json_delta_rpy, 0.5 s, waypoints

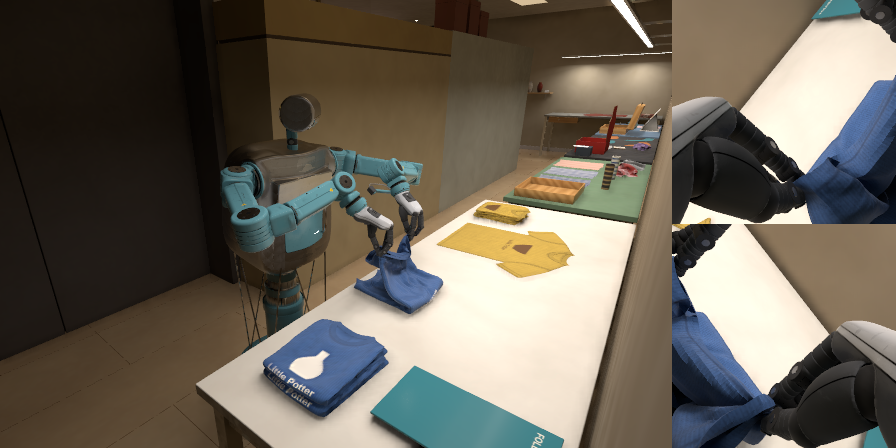R 524 -76 957, 8 2 -100, 95 31 8, 0, tips 14 40 125, 22 51 126, 6 45 124. L 529 88 957, 8 -3 -100, -96 28 -9, 0, tips 14 -43 124, 22 -53 126, 4 -43 122. Base. Camera 1074 -951 1413, -60 73 -34, 78 63 -1

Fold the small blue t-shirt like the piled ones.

{"right": {"position": {"x": 6.5, "y": -1.7, "z": 4.6}, "thumb": {"thumb_x": 5.6, "thumb_y": 34.2, "thumb_z": -17.2}, "index": {"index_x": -4.1, "index_y": -23.9, "index_z": -12.8}, "middle": {"middle_x": -1.0, "middle_y": -7.8, "middle_z": -4.7}}, "left": {"position": {"x": 6.0, "y": 0.6, "z": 4.6}, "thumb": {"thumb_x": 5.0, "thumb_y": -31.6, "thumb_z": -16.6}, "index": {"index_x": -4.0, "index_y": 26.1, "index_z": -13.4}, "middle": {"middle_x": 1.5, "middle_y": 5.0, "middle_z": -3.4}}, "base": {"forward": 0.1, "left": 0.0, "turn_left": 0.0}}
